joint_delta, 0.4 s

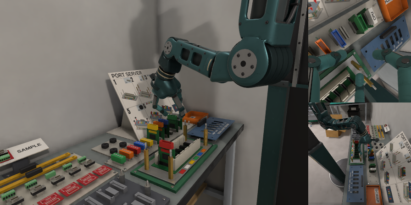R joints 81 -2 108 8 -73 116, 82 -374 124, -43 -26 -87, -83 49 26, 56, tips 0 -37 152, 32 18 152, -31 18 152. Torso joints 813. Base. Camera 415 270 320, -35 -91 -22, -93 37 -3

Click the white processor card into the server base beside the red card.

R607631322566529383499i500500500m500500500 B500500500
